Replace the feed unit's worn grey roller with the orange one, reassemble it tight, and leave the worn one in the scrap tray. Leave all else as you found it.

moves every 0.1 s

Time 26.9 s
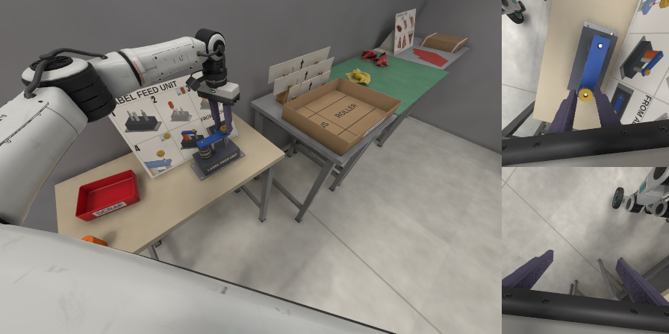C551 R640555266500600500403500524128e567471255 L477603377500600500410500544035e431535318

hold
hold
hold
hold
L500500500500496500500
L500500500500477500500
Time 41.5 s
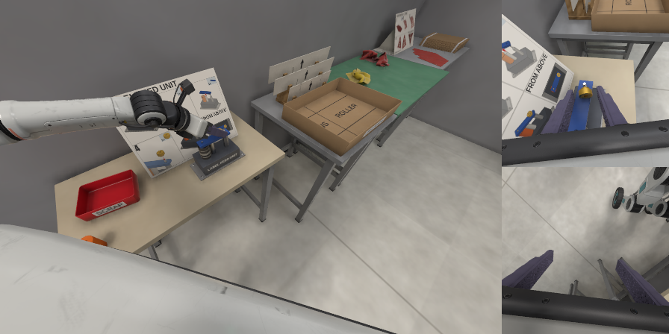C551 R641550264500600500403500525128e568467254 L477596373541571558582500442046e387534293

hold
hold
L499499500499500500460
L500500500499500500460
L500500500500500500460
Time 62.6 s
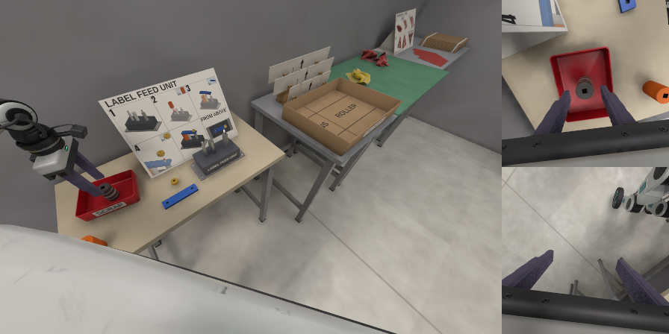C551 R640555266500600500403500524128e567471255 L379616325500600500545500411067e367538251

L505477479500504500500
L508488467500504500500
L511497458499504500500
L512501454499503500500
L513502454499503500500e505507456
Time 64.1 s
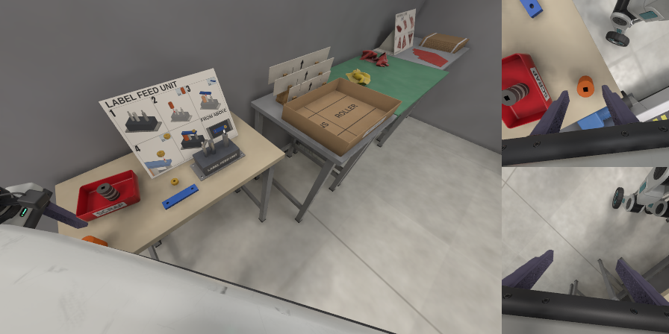C551 R640555266500600500403500524128e567471255 L390617282500600500529500404068e374544208

L500501500500501500490
L500507500e500503502
L500515500e500505503
L500521500499500500500e498503504
L500523500e497500505
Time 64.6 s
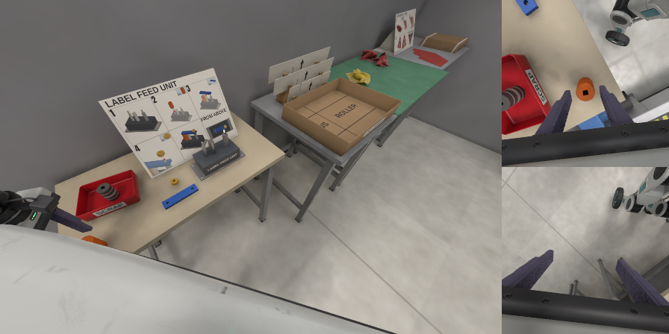C551 R640555266500600500403500524128e567471255 L390622282500600500528500404058e373544210

L500520500500500500500e498500503
L500515500e499501502
L500509500e500502500
hold
hold
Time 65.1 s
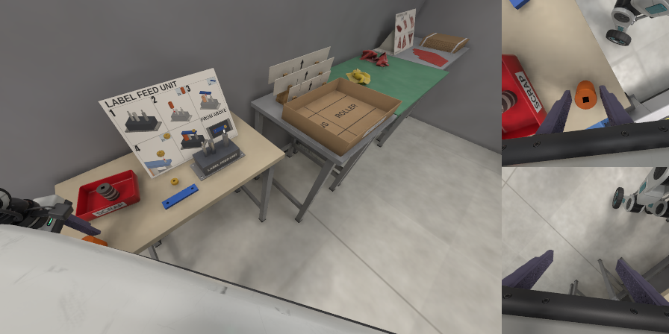C551 R640555266500600500403500524128e567471255 L390630282500600500528500404058e373545211

L500500500500500500460
L500499500500500500460
L500499500500500500460
L500500499500500500460
L500500500500500500490
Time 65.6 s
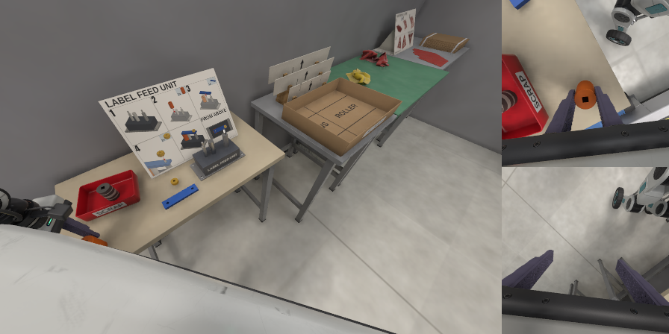C551 R640555266500600500403500524128e567471255 L390630282500600500528500404039e373545211

L500500500500500500490
L500500500500500500490
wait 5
L500490500500498500500
L500478500500497500500
L501465501500496500500e502499496
L504457504500496500500e500501500
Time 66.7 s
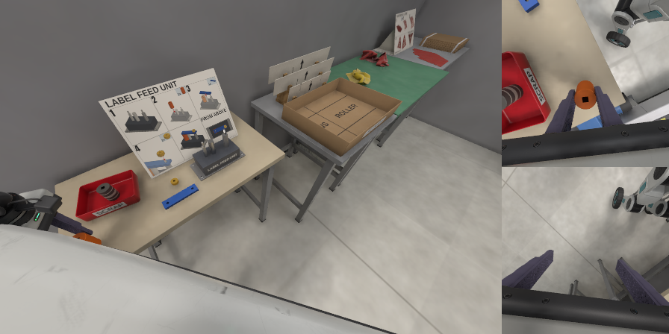C551 R640555266500600500403500524128e567471255 L390621282500600500532500405039e374544209

L510456511500496500500e494499513
L517460520499496500500e487498529
L525471529499497500500e485497548
L531481536500497500500e486494558
L533488538500496500500e489492559
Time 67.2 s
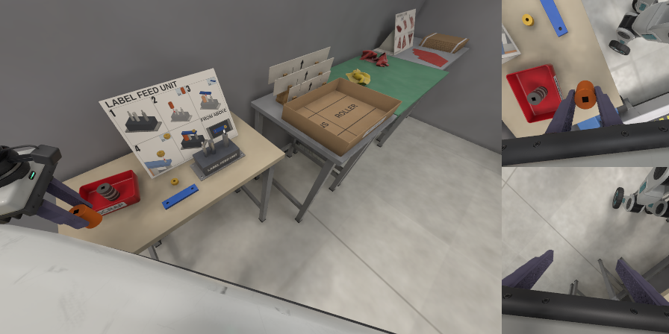C551 R640555266500600500403500524128e567472255 L401602294499600500539500408039e368543228

L534490539500496499500
L533491539501496499500
L533491539501496500500
L534491538501496500500
L534491538501496500500
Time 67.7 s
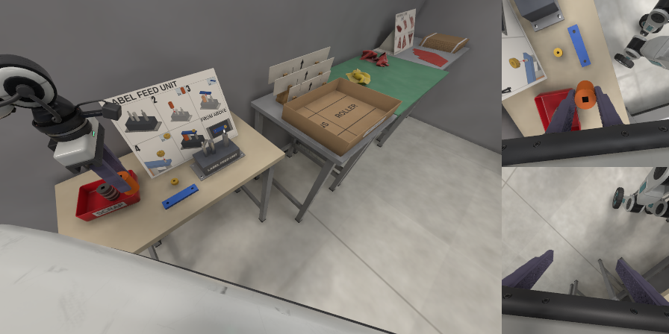C551 R640555266500600500403500524128e567471255 L419597316500600499546499411039e369536262

L533490539501497499500
L533490539500497499500
L533491538501496500500
L533491538501496500500e528489541
L533491539501496500500e531487538
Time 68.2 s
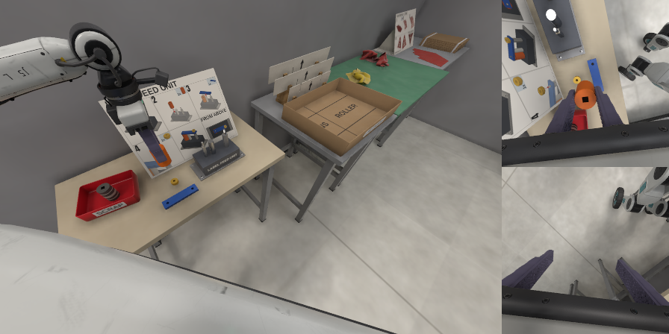C551 R640555266500600500403500524128e567471255 L436593335500600499552499415039e382531288

L533492539501496500500
L533494539501496500500
L532496538501497500500
L528502532502497500500
L522507525502496500500
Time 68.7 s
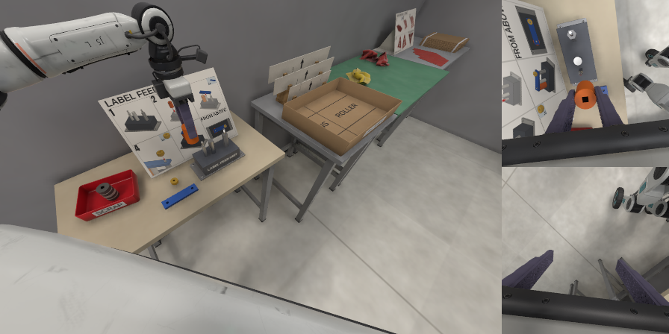C551 R641550264500600500403500525128e568467254 L458585358500600499558499418039e404522307

L512511516501496499500
L504514507501497499500
L500510502501498500500
hold
hold
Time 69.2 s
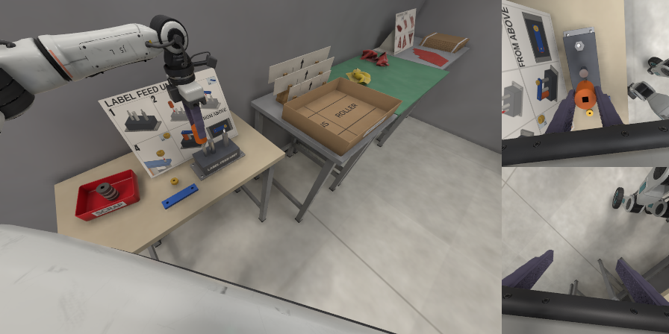C551 R641550264500600500403500525128e568467254 L461590363500600500562500422039e408524309

L500505499
L500510499
L500512500
L500512500
L500511500
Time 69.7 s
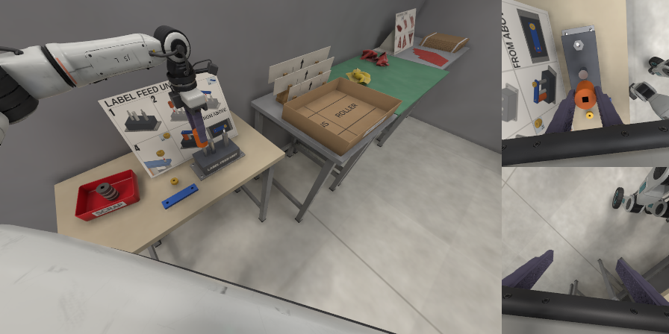C551 R641550264500600500403500525128e568467254 L461595362500600500562500421039e408526309

L500512500
L500515500
L500518500
L500519500
L500519500
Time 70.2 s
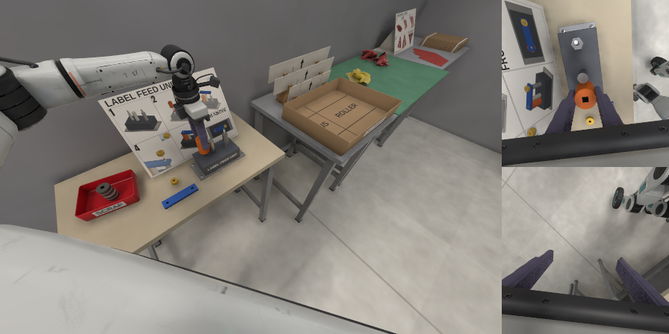C551 R641550264500600500403500525128e568467254 L461604362500600500562500421039e408530310

L500518500
L500515500
L500509500
hold
hold
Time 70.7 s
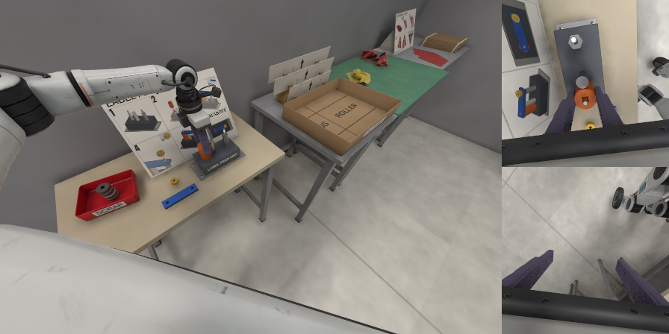C551 R641550264500600500403500525128e568467254 L461610362500600500562500421039e408533310

L500501500499500500522
hold
L500501500500500500500
hold
hold
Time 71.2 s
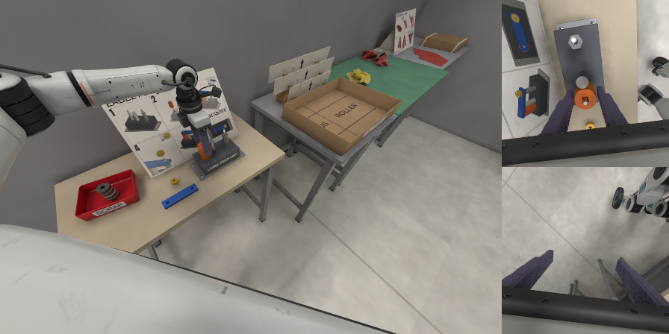C551 R641550264500600500403500525128e568467254 L461610362500600500562500421058e409533310

hold
L500495500
L500486500e498492499
Re501498501 L500476499500500500494e498487499
L499469498e496486497
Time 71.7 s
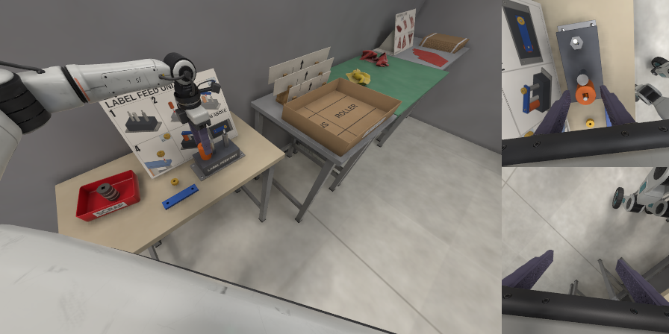C551 R640555266500600500403500524128e567471255 L459611362500600500563500422061e406535309

L495472492e492489495
L491482483e483492489
L485493473
L479501465
L477504460
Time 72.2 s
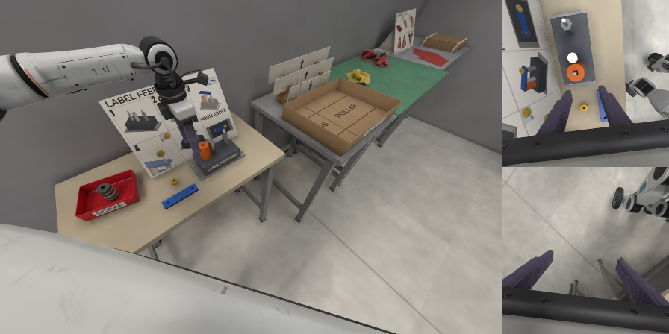C551 R640555266500600500403500524128e567471255 L452601351500600500563500422055e395531302

L476506458
L476509458
L477513459
L480522465
L485533473
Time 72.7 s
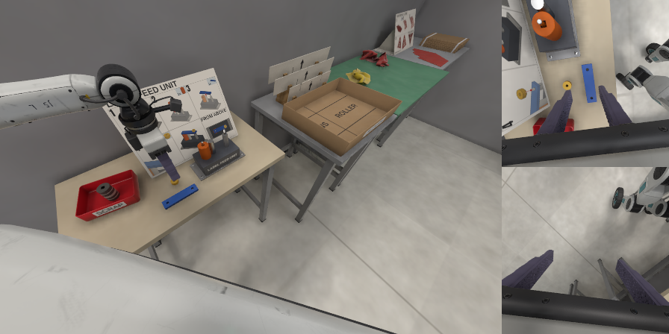C551 R640555266500600500403500524128e567471255 L440608329500600501563500422055e379535285

L491540483
L496542493
L499537498
L500527500
L500515500e501499503
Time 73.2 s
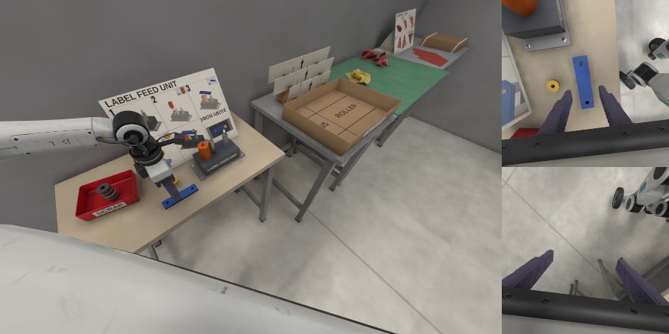C551 R640555266500600500403500524128e567471255 L438628324500600499563500422055e378540283

L499506500e500499500
Le499500499
hold
hold
L500507500500500500494
